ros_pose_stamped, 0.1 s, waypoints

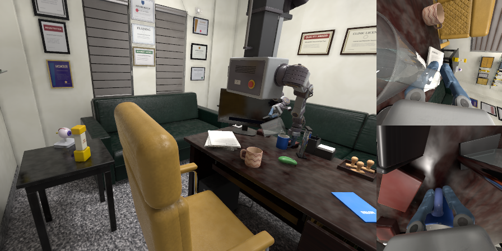R 420 -67 62, 0 -1 -100, -64 -76 0, 14. L 286 56 246, -87 -15 -48, -50 35 79, 4. Base. Camera -847 -809 578, 44 84 -32, 89 -45 4
right_pose: {position: {x: 0.4202, y: -0.0667, z: 0.0617}, orientation: {x: 0.939, y: -0.343, z: 0.003, w: 0.002}}
right_gripper: {position: 0.0136}
left_pose: {position: {x: 0.2858, y: 0.0555, z: 0.2464}, orientation: {x: 0.521, y: -0.684, z: -0.235, w: 0.454}}
left_gripper: {position: 0.0039}
base: {forward: 0.0000, left: 0.0000, turn_left: 0.000}

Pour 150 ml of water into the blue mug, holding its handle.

right_pose: {position: {x: 0.4198, y: -0.0664, z: 0.0627}, orientation: {x: 0.939, y: -0.344, z: 0.002, w: 0.001}}
right_gripper: {position: 0.0083}
left_pose: {position: {x: 0.2704, y: 0.0687, z: 0.2351}, orientation: {x: 0.511, y: -0.724, z: -0.163, w: 0.433}}
left_gripper: {position: 0.0002}
base: {forward: 0.0001, left: -0.0001, turn_left: 0.001}
